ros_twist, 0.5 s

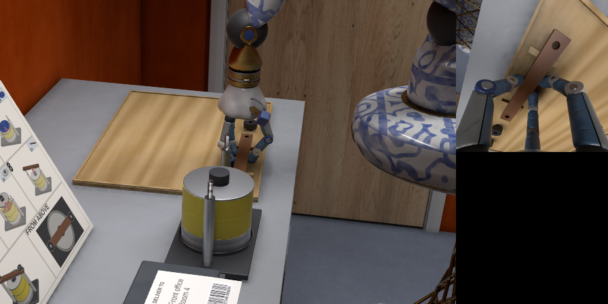R 443 131 828, 0 0 -100, 100 3 0, 27, tips 0 -24 147, 16 12 145, -16 12 145. Base. Camera 309 1409 1459, 11 -89 -44, -99 -14 5

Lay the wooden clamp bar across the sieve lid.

twist: {linear: {x: 0.002, y: 0.013, z: 0.143}, angular: {x: 0.00, y: 0.00, z: 0.00}}
gripper: {position: 0.011}
thumb: {thumb_x: 0.000, thumb_y: 0.000, thumb_z: 0.000}
index: {index_x: 0.000, index_y: 0.000, index_z: 0.000}
middle: {middle_x: 0.000, middle_y: 0.000, middle_z: 0.000}
cmd_vel: {linear: {x: 0.000, y: 0.000}, angular: {z: 0.000}}
